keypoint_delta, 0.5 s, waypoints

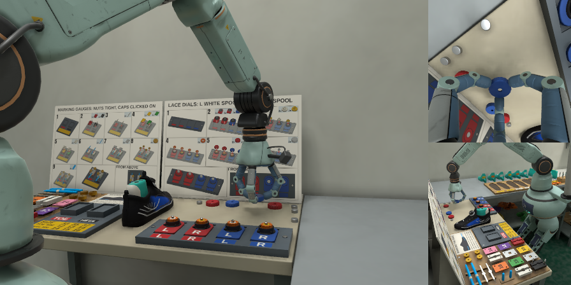R 97 226 809, 1 100 1, -98 1 -20, 33, tips 0 -24 132, 22 12 132, -22 12 132. Base. Camera 265, 0 10 100, 100 4 0

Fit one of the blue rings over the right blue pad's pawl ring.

R500488392485499495513499502t500503498i494497497m506497497 B500500500
